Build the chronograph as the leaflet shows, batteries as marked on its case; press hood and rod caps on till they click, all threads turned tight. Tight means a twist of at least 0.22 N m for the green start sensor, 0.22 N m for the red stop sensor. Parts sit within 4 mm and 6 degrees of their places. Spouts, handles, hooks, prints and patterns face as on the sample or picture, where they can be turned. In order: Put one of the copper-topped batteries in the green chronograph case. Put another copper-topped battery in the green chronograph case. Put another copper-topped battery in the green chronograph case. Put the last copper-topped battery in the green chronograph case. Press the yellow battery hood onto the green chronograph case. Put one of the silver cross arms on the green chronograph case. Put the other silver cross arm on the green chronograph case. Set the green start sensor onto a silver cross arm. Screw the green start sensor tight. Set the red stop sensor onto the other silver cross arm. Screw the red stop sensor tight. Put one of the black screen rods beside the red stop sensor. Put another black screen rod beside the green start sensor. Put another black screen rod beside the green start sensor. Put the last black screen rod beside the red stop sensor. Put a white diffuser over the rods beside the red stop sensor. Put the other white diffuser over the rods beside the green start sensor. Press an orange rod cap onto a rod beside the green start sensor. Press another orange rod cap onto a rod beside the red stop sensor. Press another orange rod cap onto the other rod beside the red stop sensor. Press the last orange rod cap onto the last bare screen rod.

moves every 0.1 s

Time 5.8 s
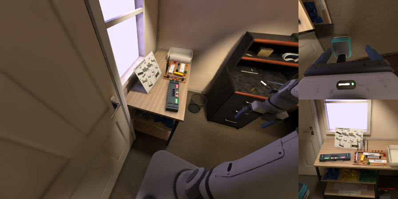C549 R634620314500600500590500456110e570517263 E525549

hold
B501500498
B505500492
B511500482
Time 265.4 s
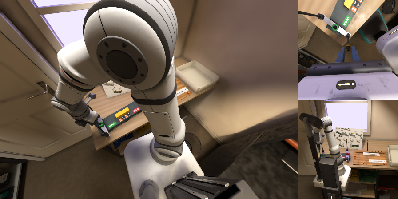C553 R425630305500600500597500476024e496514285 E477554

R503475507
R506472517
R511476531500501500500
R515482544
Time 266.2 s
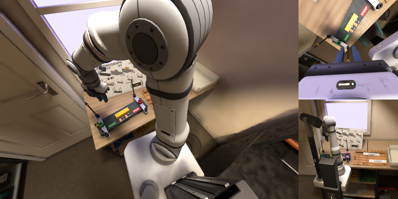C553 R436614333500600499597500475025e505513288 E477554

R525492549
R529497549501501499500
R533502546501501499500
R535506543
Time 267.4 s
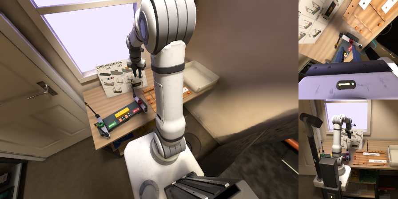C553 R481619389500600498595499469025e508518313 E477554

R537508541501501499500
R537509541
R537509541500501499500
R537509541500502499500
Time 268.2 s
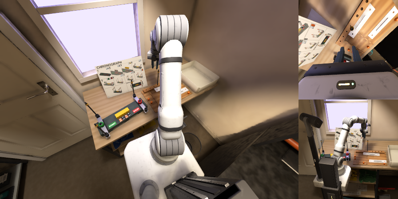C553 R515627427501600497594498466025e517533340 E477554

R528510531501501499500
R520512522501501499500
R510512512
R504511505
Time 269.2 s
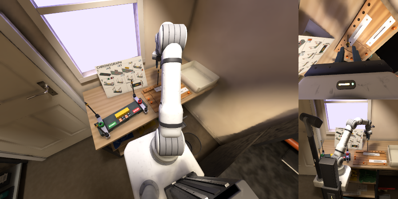C553 R523634435502600498594497465025e521541350 E477554

R500500500
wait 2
R500505500
R500511500499500500500
R500515500
R500516501
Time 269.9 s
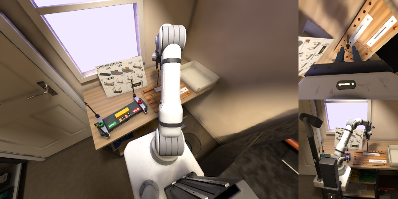C553 R523637435502600497594497465025e521543351 E477554

R500513500
R500510499
R500506500
R500502500
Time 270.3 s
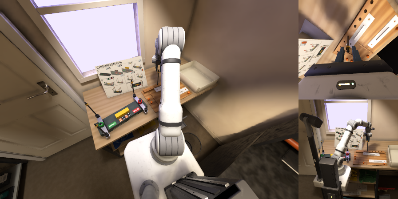C553 R523642435502600497594497465025e521544353 E477554

hold
R500499499500500500476
hold
hold
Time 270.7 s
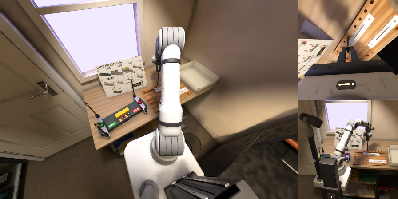C553 R523642435502600497594497465010e521544353 E477554

hold
hold
hold
R500498500
R500492500
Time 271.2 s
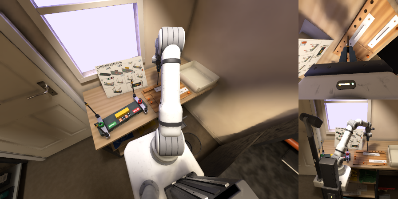C553 R523642435502600497594497465007e521544353 E477554

R500484500
R499474497
R498468492
R493472478
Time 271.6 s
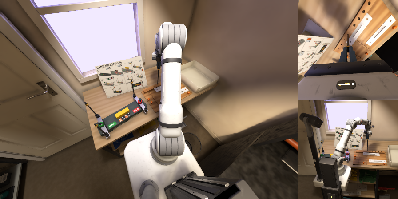C553 R522632434502600497594497465007e521540349 E477554

R488482465500501501500
R484487456
R484488452500501500500
R484488451500501500500
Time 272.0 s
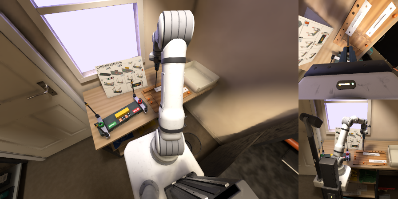C553 R516626416501600498593498464007e518528333 E477554

R483489451
R483489451500501501500
R483489451
R483488450500501500500
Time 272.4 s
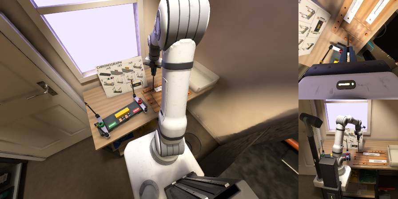C553 R508621395501600499593499462007e517518315 E477554

R483489451500501500500
R483489451500501501500
R484489452500501501500
R484489453
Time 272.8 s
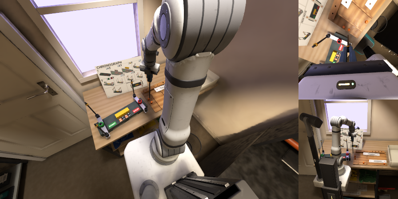C553 R501617374500600500592500461007e517512295 E477554

R485491456500501500500
R488497466
R492504478
R495509490
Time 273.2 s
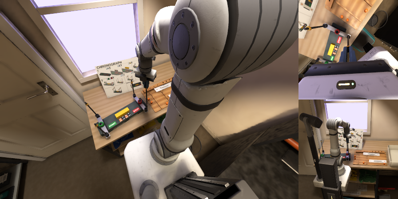C553 R496615360500600500592500460007e520511282 E477554

R498509496
R500506499
R500504500
hold
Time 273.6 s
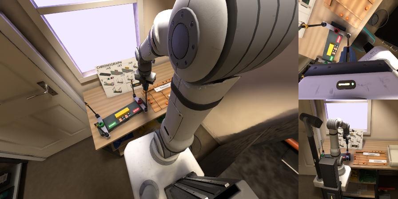C553 R495618358500600500592500460007e519511283 E477554

hold
hold
hold
hold
R499504497
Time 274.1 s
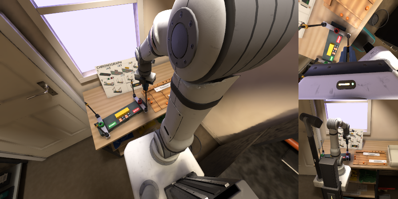C553 R495619358500600500592500460007e519511283 E477554

R498509493500500501500
R497513492
R498513493
R499512496
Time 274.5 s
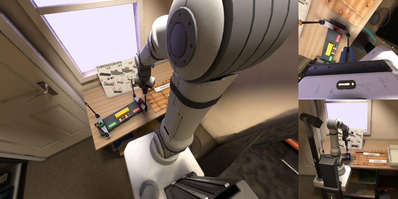C553 R494623355499600500592500460007e519511284 E477554

R499509499
hold
R500501500
hold
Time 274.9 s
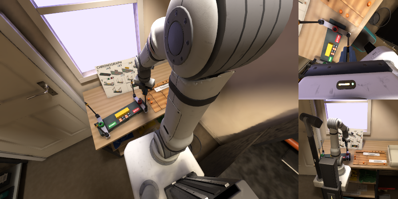C553 R494626355500600500592500460007e519511285 E477554

hold
R500506500
R500512500
R500515500
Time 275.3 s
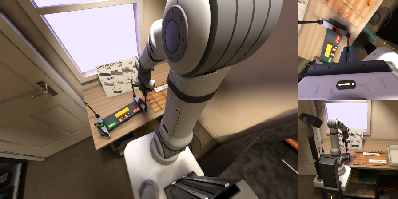C553 R494629355499600500592500460007e518511287 E477554

R500513500500500500514
R500508499
hold
hold
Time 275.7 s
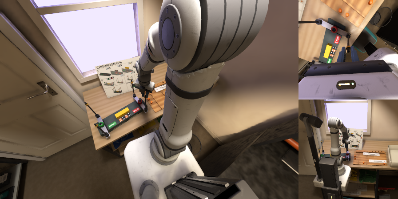C553 R494632355500600500592500460020e517512289 E477554

hold
hold
R500498500
R500491501
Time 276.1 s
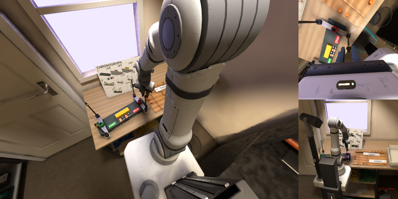C553 R494632355500600500592500460021e517512289 E477554

R500482501500501500507
R500472500
R501466500500502500500
R506475503500503500500
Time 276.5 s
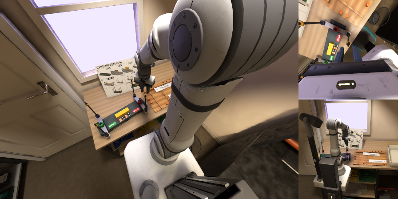C553 R494619355499600500591501458028e520511282 E477554

R512490508499505500500
R521508516499506500500
R530520523500507500500
R536527526500508499500
